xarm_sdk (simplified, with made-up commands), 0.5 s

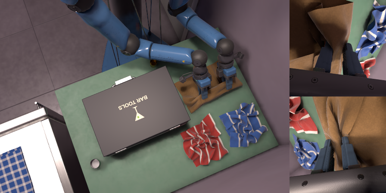R 495 174 42, 59 1 -81, -81 -2 -59, 20. L 494 306 43, 61 1 -79, 79 1 61, 24. Base. Camera 674 -210 1339, -21 8 -97, 37 93 0
right.set_servo_cartesian([495.3, 173.9, 42.3, -143.6, -0.1, -88.8])
right.set_gripper_position(177)
left.set_servo_cartesian([493.7, 305.7, 43.2, 142.5, 0.0, 91.0])
left.set_gripper_position(219)
base.move(0.0, 0.0, 0.0)

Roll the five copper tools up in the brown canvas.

right.set_servo_cartesian([503.4, 173.7, 46.6, -138.4, 0.1, -88.9])
right.set_gripper_position(132)
left.set_servo_cartesian([501.8, 305.3, 46.6, 138.4, 0.0, 91.0])
left.set_gripper_position(171)
base.move(-0.1, 0.0, 0.0)
